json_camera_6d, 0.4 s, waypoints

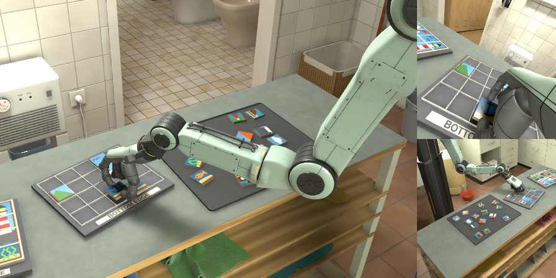R -239 137 1298, -21 89 41, -70 -43 57, 25, tips 23 26 129, 23 86 131, 8 54 76, -14 52 68. Base. Camera 891, 4 -82 -57
{"arm": {"position": [-0.239, 0.137, 1.298], "rotation": [-0.679, 0.173, -0.714, -0.705, -0.428, 0.566], "gripper": 0.025, "thumb": [0.023, 0.026, 0.129], "index": [0.023, 0.086, 0.131], "middle": [0.008, 0.054, 0.076], "ring": [-0.014, 0.052, 0.068]}, "base": [0.000, 0.000, 0.000]}

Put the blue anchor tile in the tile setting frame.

{"arm": {"position": [-0.238, 0.143, 1.303], "rotation": [-0.679, 0.169, -0.715, -0.704, -0.429, 0.566], "gripper": 0.010, "thumb": [0.023, 0.034, 0.126], "index": [0.024, 0.077, 0.127], "middle": [0.008, 0.053, 0.077], "ring": [-0.013, 0.051, 0.068]}, "base": [0.000, 0.000, 0.000]}
